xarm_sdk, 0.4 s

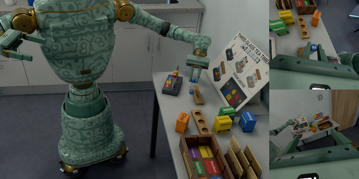R 416 -216 406, 47 86 -21, 87 -49 -5, 110. L 462 469 131, 54 -52 -67, -70 -71 -1, 22. Base. Camera 1286 -210 808, -74 32 -59, 39 92 1
right.set_servo_cartesian([415.7, -215.9, 405.8, -168.0, -77.3, 49.1])
right.set_gripper_position(850)
left.set_servo_cartesian([461.7, 469.2, 130.8, -179.2, -48.2, -45.1])
left.set_gripper_position(173)
base.move(0.0, 0.0, 0.0)

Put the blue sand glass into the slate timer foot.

right.set_servo_cartesian([415.5, -215.8, 406.0, -168.2, -77.3, 49.2])
left.set_servo_cartesian([364.9, 498.5, 139.0, -180.1, -47.9, -53.8])
left.set_gripper_position(0)
base.move(-0.1, 0.2, 0.0)
